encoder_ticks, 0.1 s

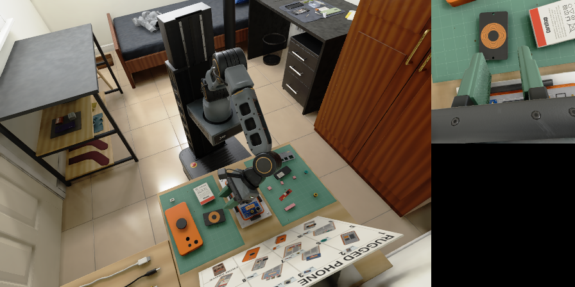R joints 12 36 87 128 -66 113, 542 -246 65, -12 -71 -69, -99 16 0, 34. Torso joints 369. Base. Camera 825 -391 749, -58 27 -77, 51 86 -8
2190,2455,3032,3503,1293,3333,34,369,0,0,2048

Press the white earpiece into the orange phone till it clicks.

2249,2414,3101,3473,1347,3330,34,369,0,0,2048
